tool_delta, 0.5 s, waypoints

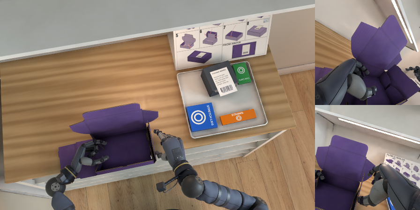R 5 1166 252, -47 78 40, -9 -50 86, 44, tips 16 6 125, 15 88 125, 6 43 74, -10 40 66, -21 39 60. L -201 1252 239, 96 21 20, 20 5 -98, 26, tips 21 -18 124, 17 -74 125, 7 -43 72, -10 -41 65, -22 -39 58. Base. Camera 2115, 1 95 32, 100 -1 0

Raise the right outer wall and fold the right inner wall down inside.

R524499523520492498502t502499500i500501499m500500500r500500499l500500500 L487499502498500490501t495500500i498498500m500500500r500500500l501500499
